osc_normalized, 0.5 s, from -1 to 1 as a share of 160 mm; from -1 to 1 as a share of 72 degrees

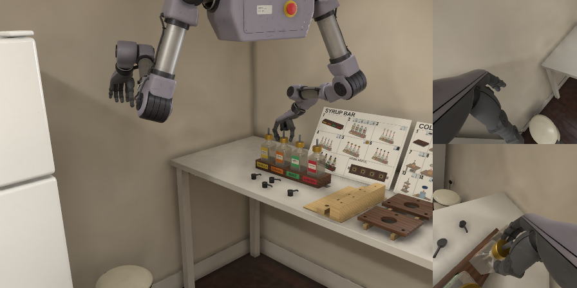R 355 -335 165, 0 -2 -100, 88 48 -1, 45, tips 15 17 124, 23 77 125, 5 77 125, -11 40 66, -27 38 60. L 430 330 396, 0 0 -100, -100 0 0, 96, tips 15 12 123, 26 -105 124, 5 -106 125, -16 -106 122, -40 -102 103. Base. Camera -1183 706 703, 87 -40 -29, -43 -90 -4

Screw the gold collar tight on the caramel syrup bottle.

[-0.002, 0.005, 0.003, 0.002, 0.003, 0.804, 0.07, 0.000, 0.000, 0.000, 0.000, 0.000, 0.000, 0.000, 0.000, 0.000, 0.000, 0.000, 0.000, 0.000, 0.000, 0.000, 0.000, 0.000, 0.000, 0.000, 0.000, 0.000, -1.00, 0.000, 0.000, 0.000, 0.000, 0.000, 0.000, 0.000, 0.000, 0.000, 0.000, 0.000, 0.000, 0.000, 0.000, 0.000, 0.000, 0.000, 0.000]
